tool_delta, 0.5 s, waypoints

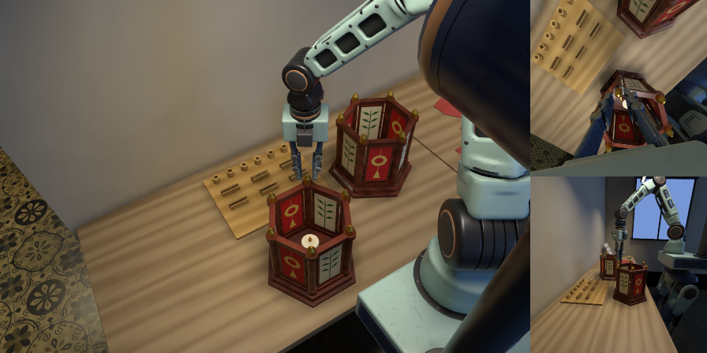R 30 724 650, 0 100 0, 99 0 -12, 25. Base. Camera 984, -7 75 66, 100 10 0

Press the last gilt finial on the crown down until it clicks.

R500500498500500500487 B500500500
